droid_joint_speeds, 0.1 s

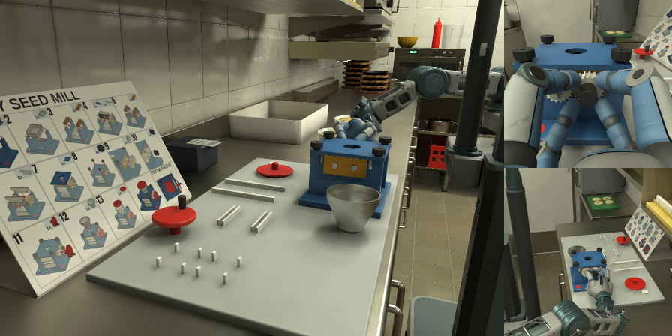R joints -12 -102 81 51 -70 -17 96, -294 442 955, -100 4 0, 3 71 -70, 32, tips 0 -25 157, 25 0 157, 0 26 158, -25 0 158. Torso joints 569. Base. Camera -1268 315 1199, 89 35 -30, 37 -93 1

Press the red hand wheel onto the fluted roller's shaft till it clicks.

[0.15, -0.01, -0.02, 0.07, -0.13, 0.07, -0.08, 0.80, 0.000, 0.000, 0.000, 0.000, 0.000, 0.000, 0.000, 0.000, 0.000, 0.000, 0.000, 0.000, 0.000, 0.000, 0.000, 0.00]
